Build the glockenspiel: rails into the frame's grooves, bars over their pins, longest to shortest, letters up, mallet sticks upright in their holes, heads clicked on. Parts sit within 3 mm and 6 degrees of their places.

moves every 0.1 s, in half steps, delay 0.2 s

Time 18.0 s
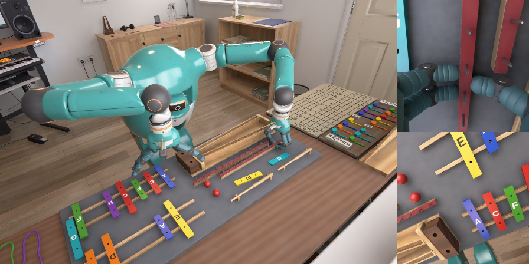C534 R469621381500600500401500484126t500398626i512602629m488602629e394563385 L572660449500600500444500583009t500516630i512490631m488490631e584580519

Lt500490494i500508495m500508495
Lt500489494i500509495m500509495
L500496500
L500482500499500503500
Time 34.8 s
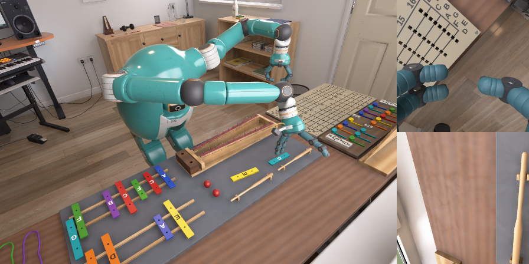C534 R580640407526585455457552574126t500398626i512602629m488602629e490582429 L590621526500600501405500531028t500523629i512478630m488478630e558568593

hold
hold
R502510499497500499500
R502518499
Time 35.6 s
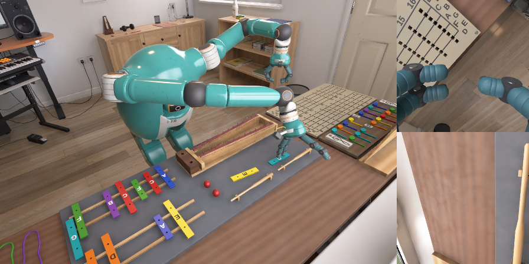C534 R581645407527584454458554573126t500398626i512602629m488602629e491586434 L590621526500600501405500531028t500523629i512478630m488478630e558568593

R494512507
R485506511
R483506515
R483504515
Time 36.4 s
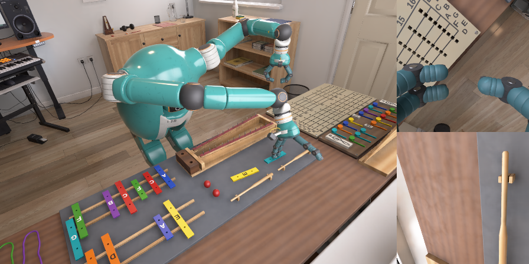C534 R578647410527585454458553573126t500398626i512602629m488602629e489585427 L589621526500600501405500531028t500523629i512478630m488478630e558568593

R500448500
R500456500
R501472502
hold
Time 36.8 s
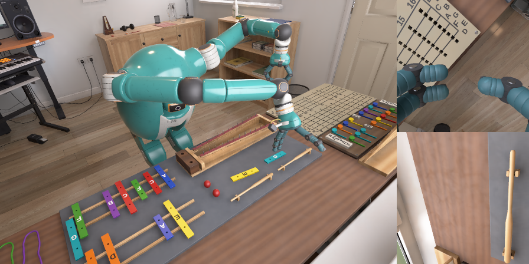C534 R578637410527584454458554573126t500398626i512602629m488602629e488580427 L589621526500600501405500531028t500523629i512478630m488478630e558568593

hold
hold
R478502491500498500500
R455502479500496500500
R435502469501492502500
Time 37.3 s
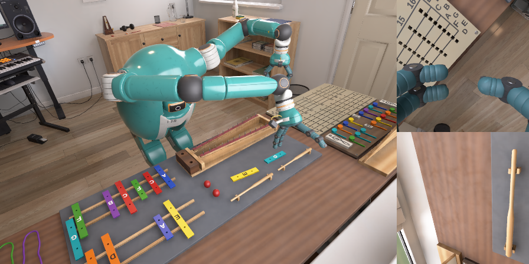C534 R578635410527584454458554573126t500398626i512602629m488602629e488578427 L590621526500600501405500531028t500523629i512478630m488478630e558568593

R422504466502486504500
R409506461504480503500e413470404
R395506456504476503500
R385504453504470503500
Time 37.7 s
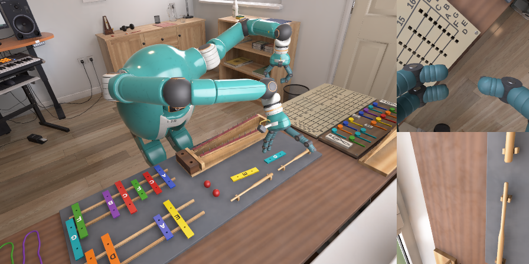C534 R565635405530584455453554570126t500398626i512602629m488602629e477573410 L590621525500600500405500531028t500523629i512478630m488478630e558568593

R379508449504466503500
R379504449504464503500
R379504449504462505500e349488447
R379504449504458505500e346490464
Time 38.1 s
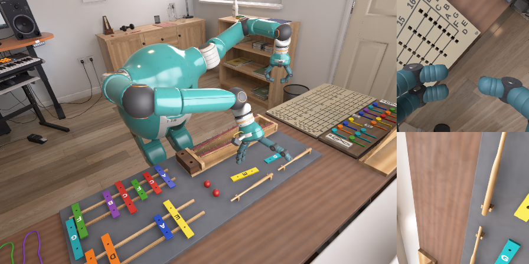C534 R541636395538585464438552559126t500398626i512602629m488602629e451569390 L590621525500600500405500531028t500523629i512478630m488478630e558567593

R378504452504458505500e347496479
R376504457502458504500e350498496
R375506464502456504500
R373504474503456505500
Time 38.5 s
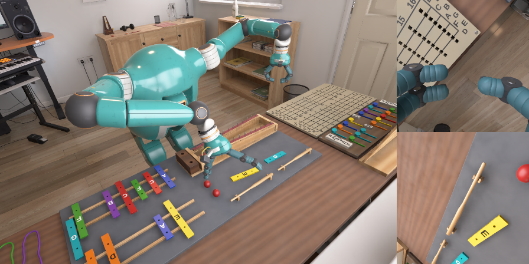C534 R515636385544587478422549538126t500398626i512602629m488602629e418567381 L590621526500600500405500531028t500523629i512478630m488478630e558567593

R372502483503456505500
R371502490502454504500
R371504494502454504500
R371504499500456504500
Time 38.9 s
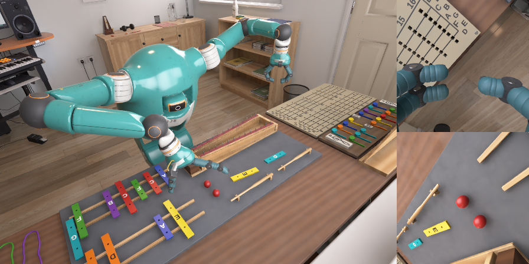C534 R491637379546588491413547515126t500398626i512602629m488602629e387567386 L589621526500600500405500531028t500523629i512478630m488478630e558567593

R372504501499458503500
R374504500499460503500
R376504499500462504500e434498562
R383502500500464504500
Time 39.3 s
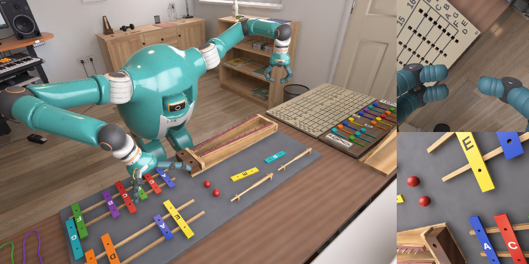C534 R459638379544590508412544483126t500398626i512602629m488602629e365567399 L589621526500600500405500531028t500523629i512478630m488478630e558567593

R392502500501470502500
R402504500499474503500
R413506499499478503500
R427508499499484503500
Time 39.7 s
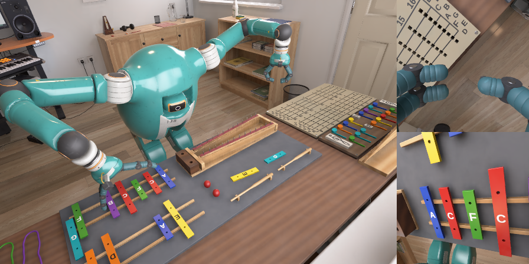C534 R433639379538591518418542461126t500398626i512602629m488602629e353566413 L589621526500600500405500531028t500523629i512478630m488478630e558568593

R437510499498486501500e482506526
R453514500500490500500
R467516500501494502500
R482512500
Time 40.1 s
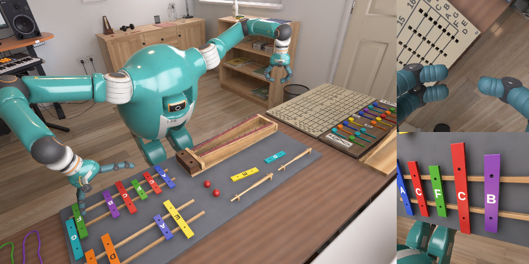C534 R416640379535591522423541450126t500398626i512602629m488602629e347566420 L590621526500600500405500531028t500523629i512478630m488478630e558568593

hold
hold
hold
R504508503
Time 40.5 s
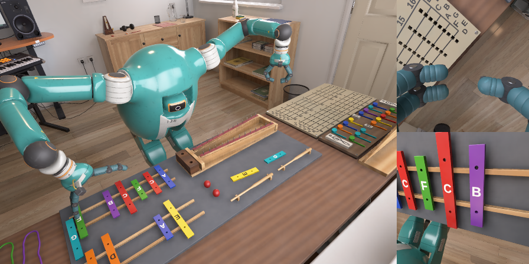C534 R411642379533591523425540448126t500398626i512602629m488602629e347566421 L590621526500600501405500531028t500523629i512478630m488478630e558568593

R505518506
R503522505
R500520500
R499520498
R500518500
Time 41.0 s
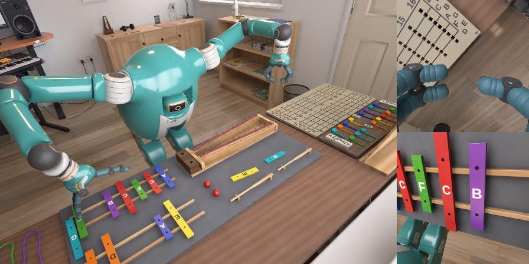C534 R412646380533591523425540448126t500398626i512602629m488602629e347566421 L590621526500600501405500531028t500523629i512478630m488478630e558568593

R512510506
R525506510
R535504514
R541502516501500497500
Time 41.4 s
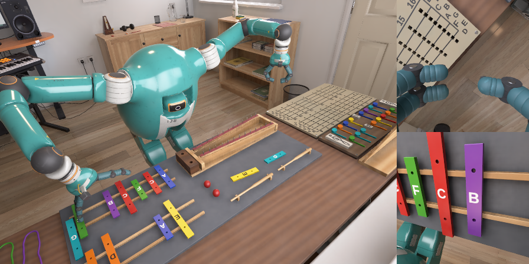C534 R412649380532592522424539448126t500398626i512603628m488602628e348566419 L590621526500600500405500531028t500523629i512478630m488478630e558568593

R539502517
R533502513
R519494508
R509482505i500499501
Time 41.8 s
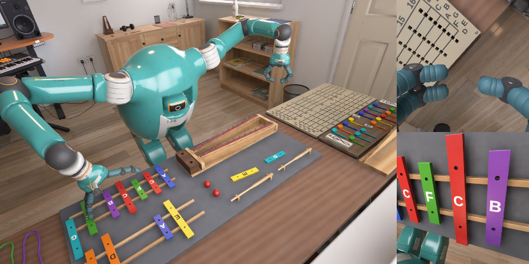C534 R420649383532592521424539448126t500398626i512603628m488603628e350566417 L590621526500600501405500531028t500523629i512478630m488478630e558568593

R503464501e490506511
R501450502
R500448500
R498456501
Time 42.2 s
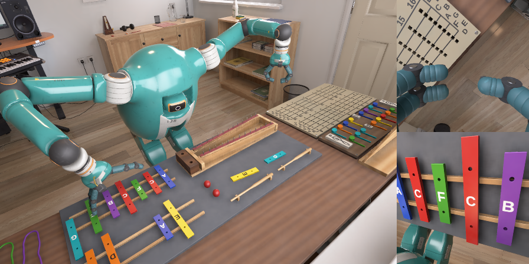C534 R423645384533592522424540448126t500398626i512602629m488602629e349566417 L590621525500600501405500531028t500523629i512478630m488478630e558567593

R500474500
hold
hold
R500500500
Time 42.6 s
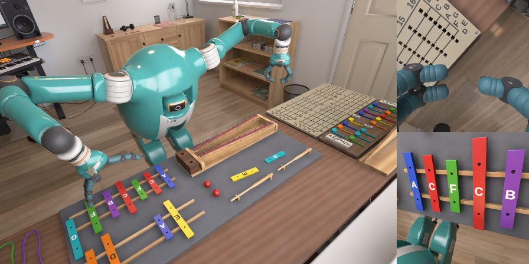C534 R423636384533592522424540448126t500398626i512602629m488602629e348566419 L590621526500600501405500531028t500523629i512478630m488478630e558567593

hold
Rt500503504i500496503m500497503
Rt500512510i500488509m500488509
Rt500521517i500478515m500478515
Rt500523516i500476515m500475515
Rt500517511
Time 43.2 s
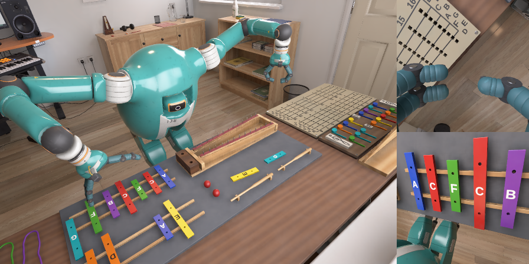C534 R423636384534592522424540448126t500401629i512598632m488599631e348566419 L589621526500600501405500531028t500523629i512478630m488478630e558567593

hold
hold
hold
R501518506499500503500t500505500i500495500m500495500
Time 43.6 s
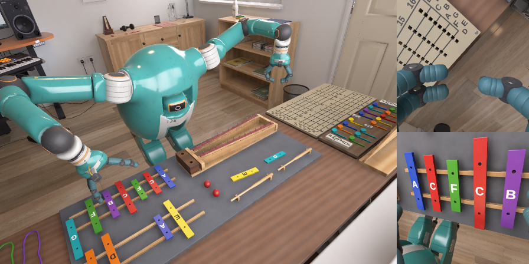C534 R423636384534592522424540448126t500423645i512576646m488576646e348566419 L589621526500600501405500531028t500523629i512478630m488478630e558567593

R501536511496500506500t500512500i500487500m500487500
R502540513490500516500m500488500
R502536510485500525500t500510500i500489500m500488500
R502532510482500528500t500507500i500489500m500488500
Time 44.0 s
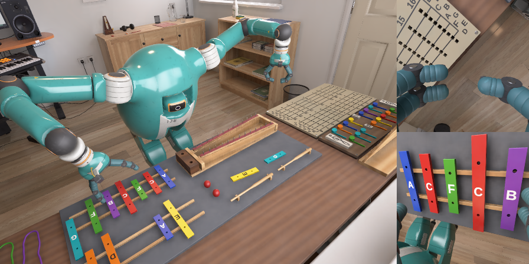C534 R423639385531593521424538448122t500430646i512569647m488569647e348566419 L589621526500600501405500531028t500523629i512478630m488478630e558567593

R502528510482500526500t500506500i500489500m500488500
R502526508482500524500t500506500i500489500m500488500
R503524505484500523500t500506500i500489500m500488497
R502524504488500517500t500507499i500489495m500488492
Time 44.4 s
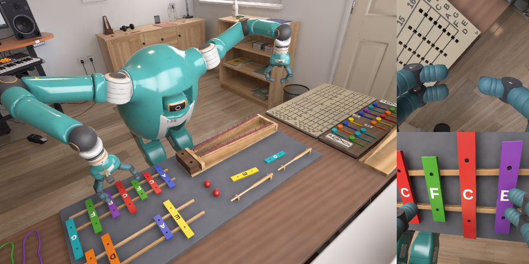C534 R423647387513599510418516444096t500441646i512555647m488553647e352565414 L590621526500600501405500531028t500523629i512478630m488478630e558567593

R502522504492500511500t500508499i500489491m500487487
R499514503496500506500t500509499i500487485m500488487
Rt500509496i500489488m500489491
Rt500509492i500490492m500497496
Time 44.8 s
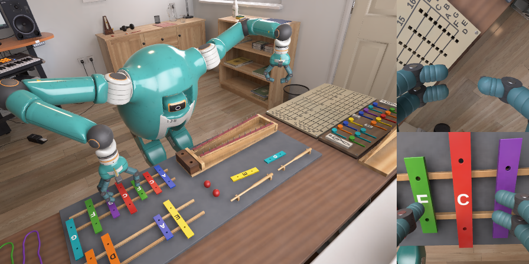C534 R423651388502600501417502444076t500448646i512542645m488540642e356565409 L590621525500600501405500531028t500523629i512478630m488478630e558567593

Rt500510489i500497497m500498499
Rt500512487i500496499m500498499
Rt500510492m500497500
Rt500506498i500499500m500499500
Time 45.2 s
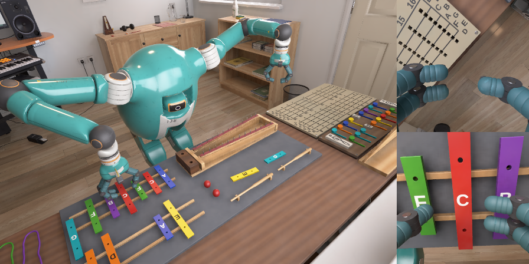C534 R423652388500600500417500444051t500461638i512528631m488529631e357565408 L589621526500600501405500531028t500523629i512478630m488478630e558567593

Rt500501503i500494498m500494498
Rt500495502i500499500m500499500
Rt500500498
Ri500502501
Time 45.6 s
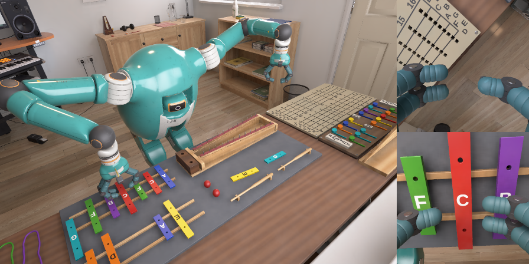C534 R423652388500600500417500444040t500470631i512527631m488527631e357565408 L589621526500600501405500531028t500523629i512478630m488478630e558567593

R500502500t500506497i500499500m500499500
R499512498t500510499i500490500m500490500
R498526496t500513500i500489500m500489500
R498530496t500511500i500495500m500493500
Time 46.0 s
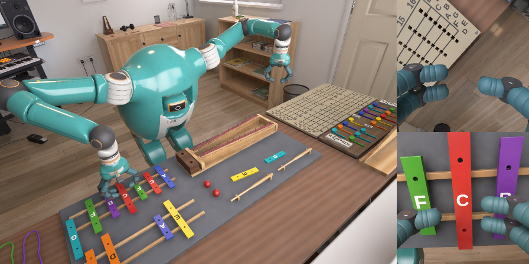C534 R423652388500600500417500444038t500470630i512525631m488526631e357565408 L589621526500600501405500531028t500523629i512478630m488478630e558567593

R497526499t500507500i500495500m500495500
R497518499t500500497i500496498m500496498
R500512500t500496500i500498500m500498500
R499510498498500501500t500501501i500499500
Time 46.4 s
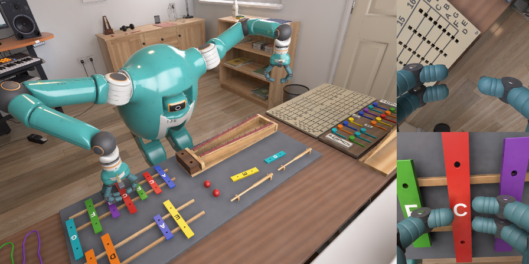C534 R422658388500600500417500444016t500483630i512517631m488516631e358566406 L590621525500600501405500531028t500523629i512478630m488478630e558567593

Rt500500502i500498500m500498500
hold
Rt500500501
hold
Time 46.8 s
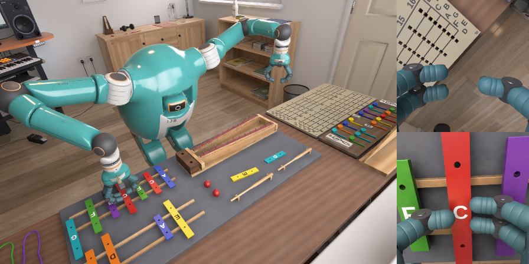C534 R423659388500600499418500443014t500484627i512515630m488515630e358566406 L589621526500600500405500531028t500523629i512478630m488478630e558567593

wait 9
R500504500
hold
R500502500
R500500500
R507490501t500501501i500497499m500497499
R516478501
R534474506t500501502i500501501m500501501
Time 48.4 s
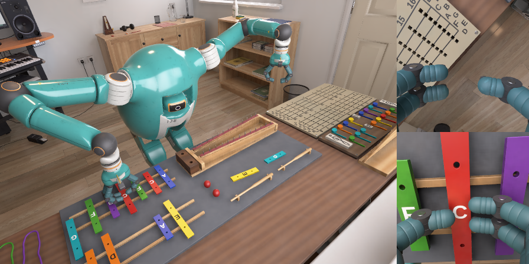C534 R422659387500600499418500443013t500484627i512514630m488514630e358566406 L589621526500600501405500531028t500523629i512478630m488478630e558567593

R551476509
R558482510
R536490505
R510498502
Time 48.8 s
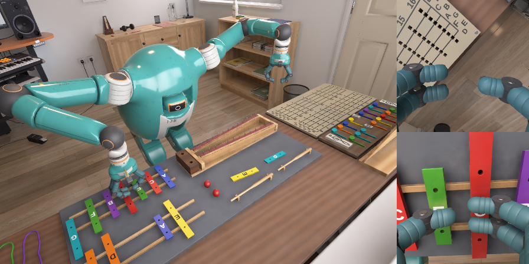C534 R431653389500600499417500444011t500485629i512513630m488513630e362567402 L589621526500600501405500531028t500523629i512478630m488478630e558567593

hold
R496500500t500496500i500504500m500504500
R483500497t500490500i500510500m500510500
R467500496t500491500
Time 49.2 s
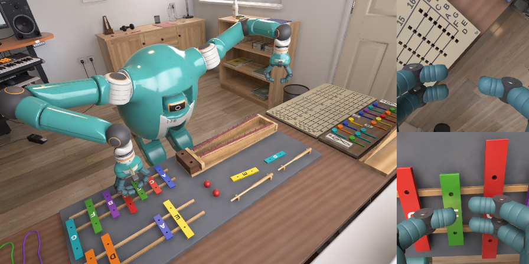C534 R434653389500600499417499444012t500485630i512514631m488514631e365567399 L589621526500600501405500531028t500523629i512478630m488478630e558567593

R458502495
R458504495
R467510496
R479516497
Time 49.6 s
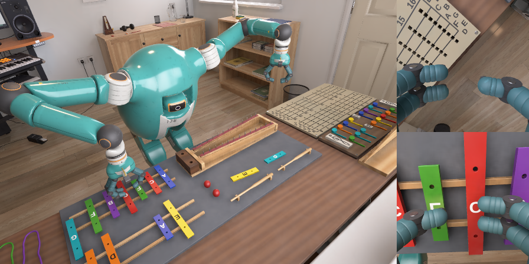C534 R427653388500600499417500444030t500476630i512523631m488523631e360566404 L589621526500600500405500531028t500523629i512478630m488478630e558567593

R489512496
hold
R500500500
hold
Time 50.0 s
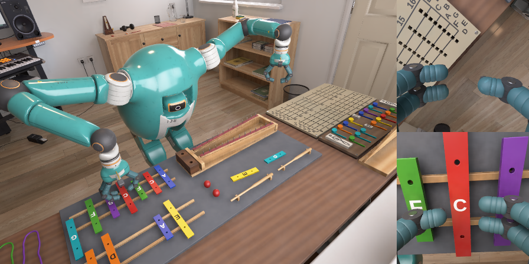C534 R423655388500600500417499444031t500475630i512523631m488523631e358565407 L589621526500600501405500531028t500523629i512478630m488478630e558567593

R500502500t500506500i500496500m500496500
R502516499499500498500t500507500i500495500m500495500
R504526500i500495500m500495500
R503520501i500495500m500495500
R500510500t500502500i500495500m500495500
Rt500500501
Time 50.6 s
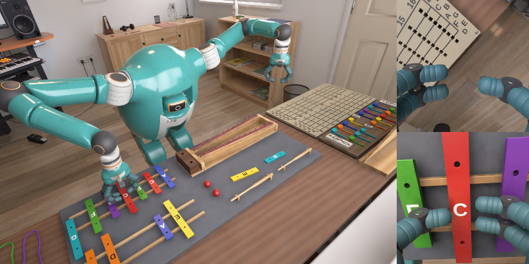C534 R423658388500600499417500444021t500481630i512519631m488519631e358566406 L589621526500600501405500531028t500523629i512478630m488478630e558567593

Rt500500502i500499500m500499500
Rt500501502
Rt500500501i500497499m500497499
hold
Ri500496499m500496499
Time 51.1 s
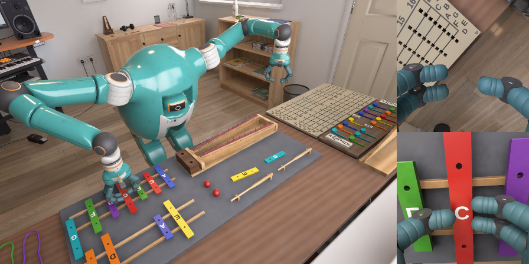C534 R423659388501600499418500443014t500485628i512516631m488516631e359566405 L590621526500600500405500531028t500523629i512478630m488478630e558567593

R500504500t500500501
R501502502
R501500502i500497499m500497499
R498496501t500501501i500497499m500497499
R498484501i500497499m500497499
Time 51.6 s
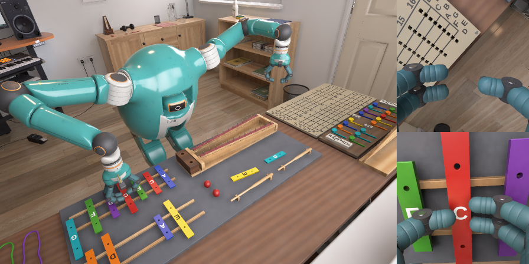C534 R423659388501600499417500444012t500484627i512514630m488514630e359566405 L589621526500600501405500531028t500523629i512478630m488478630e558567593

R502468504t500502500
R511452508t500500501i500502501m500502501
R520446515i500503501m500503501
R517466512
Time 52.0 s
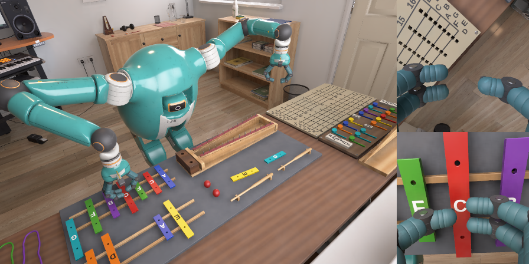C534 R424654388500600499417500444008t500486628i512511630m488511630e358565407 L589621526500600501405500531028t500523629i512478630m488478630e558567593

hold
R502500499
hold
R497504499t500494500i500506500m500506500
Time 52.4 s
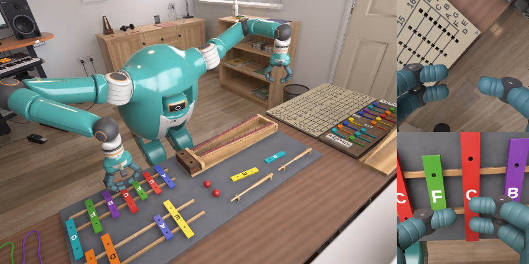C534 R426648390500600499417500444012t500485629i512514630m488514630e357564407 L590621526500600501405500531028t500523629i512478630m488478630e558567593

R488520494501500497500t500490501i500510500m500510500
R483532488503500496500
R487534491506500493500t500495500
R493526494506500493500i500502500m500502500
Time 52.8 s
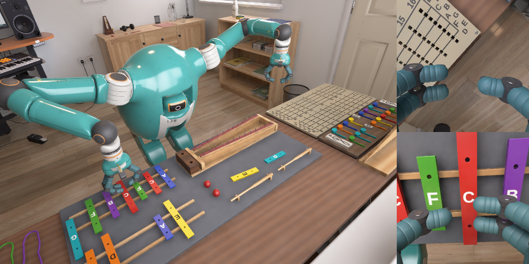C534 R426650390501600499417501444020t500481629i512518630m488518631e357564408 L590621526500600501405500531028t500523629i512478630m488478630e558567593

R496514497
hold
hold
R503514501t500503500i500498500m500498500
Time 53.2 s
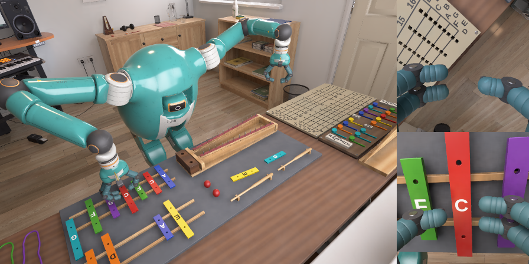C534 R423655388505600503418505444031t500476629i512523631m488523631e357564408 L589621526500600501405500531028t500523629i512478630m488478630e558567593

R503528501t500506500i500495500m500495500
R500524500502500499500
R500510500i500495500m500495500
Rt500502500i500495500m500495500
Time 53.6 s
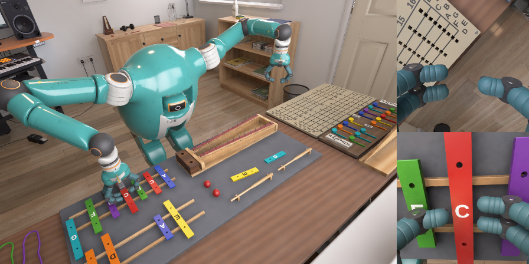C534 R424659388505600503418506444025t500479629i512521631m488521631e358565407 L590621526500600501405500531028t500523629i512478630m488478630e558567593

Rt500502500i500495500m500495500
Rt500499500i500499500m500499500
Rt500500499i500499499m500499499
Rt500503499i500497499m500497499
hold
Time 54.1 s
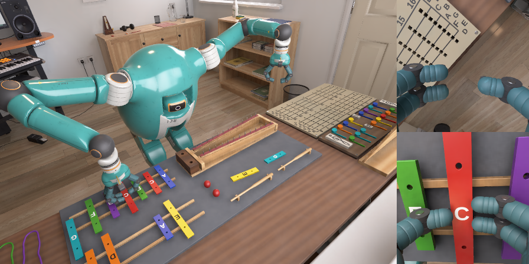C534 R424659388505600503418506444018t500481629i512516631m488516631e358565406 L589621526500600501405500531028t500523629i512478630m488478630e558567593

R500500500
R500498500
R500496500
R500494500
R503482501t500504499i500497499m500497499
R508468503t500504498i500496499m500496499
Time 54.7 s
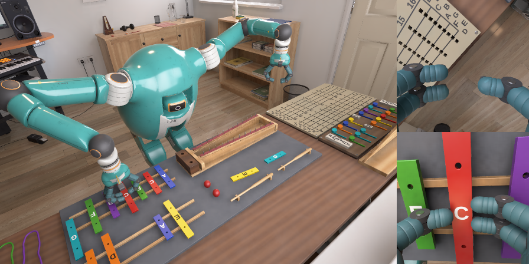C534 R424659388505600503418506444017t500482629i512516631m488516631e358565407 L589621526500600501405500531028t500523629i512478630m488478630e558567593

R522460509t500505497
R542460518t500506497i500495498m500495498
R563466526
R577474532t500507496i500494497m500494497
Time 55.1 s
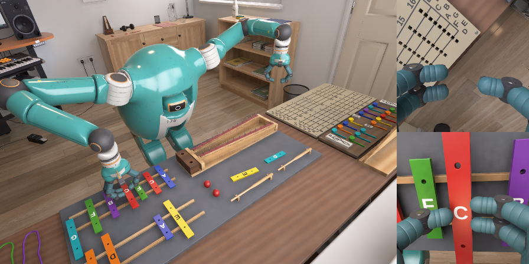C534 R426653389505600503418506444016t500482630i512515631m488515631e357564407 L589621526500600501405500531028t500523629i512478630m488478630e558567593

R590482537t500508495
R601486541t500509495
R612486545t500508495e611516430
R618484548t500508496i500494498e629514437
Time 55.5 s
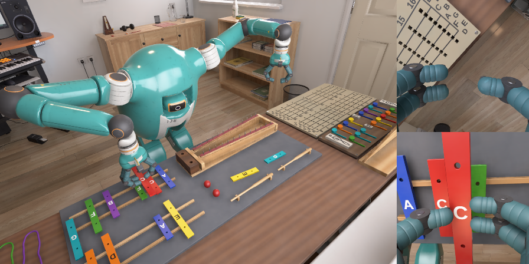C534 R442647396505600503418506444016t500482630i512515631m488515631e367568397 L589621526500600501405500531028t500523629i512478630m488478630e558567593

R622484548i500495498m500495498e639514448
R621486551500500500500t500507496e646512462
R621484551
R622484553
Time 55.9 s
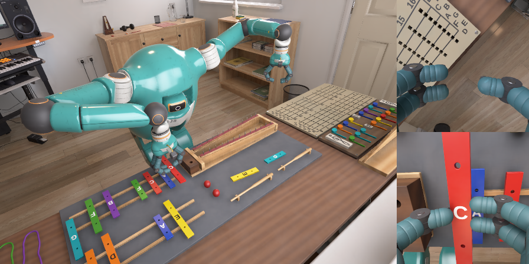C534 R468644406506600504418507444016t500482630i512515631m488515631e394571383 L590621526500600501405500531028t500523629i512478630m488478630e558568593

R619486559t500506496i500496498m500496498
R615486565
R609486572e634494536
R605484581
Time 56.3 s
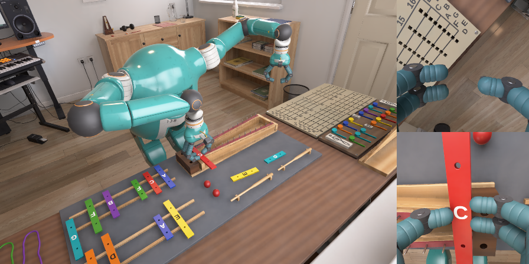C534 R494641418505600504417507444016t500482630i512515631m488515631e426573381 L590621525500600501405500531028t500523629i512478630m488478630e558567593

R599484588499500498500
R595486593
R594486595
R594486595
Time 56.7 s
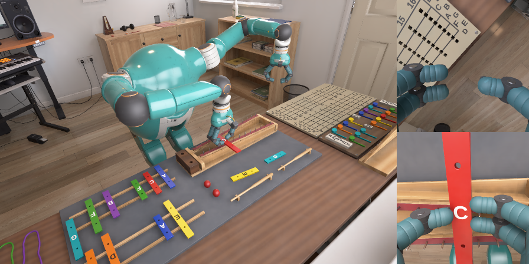C534 R517638435505600504417506444016t500482630i512515631m488515631e453573390 L590621526500600501405500531028t500523629i512478630m488478630e558567593

R593486593
R590486592
R587486590
R580488581
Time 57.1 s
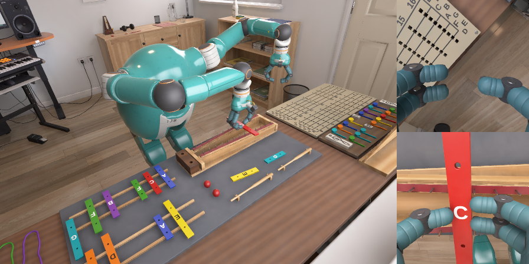C534 R535635453505600504417506444016t500482630i512515631m488515631e476573408 L590621526500600501405500531028t500523629i512478630m488478630e558567593

R572494572
R566502564
R553514550
R540526538
